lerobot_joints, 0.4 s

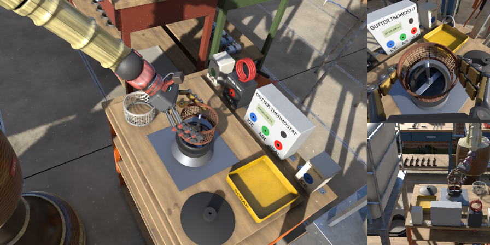R joints -8 2 84 52 -103 28 -53, 766 -16 932, 72 -35 -60, -43 -90 1, 114. Torso joints 258. Camera 527 -495 1580, 22 59 -78, 97 -24 10
{"j1.pos": -8.5, "j2.pos": 1.8, "j3.pos": 84.4, "j4.pos": 52.5, "j5.pos": -103.4, "j6.pos": 27.6, "j7.pos": -53.2, "grip.pos": 87, "t1.pos": 257.6}

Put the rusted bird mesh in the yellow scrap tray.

{"j1.pos": -7.6, "j2.pos": -1.9, "j3.pos": 73.0, "j4.pos": 62.5, "j5.pos": -93.5, "j6.pos": 26.3, "j7.pos": -64.9, "grip.pos": 82, "t1.pos": 257.6}
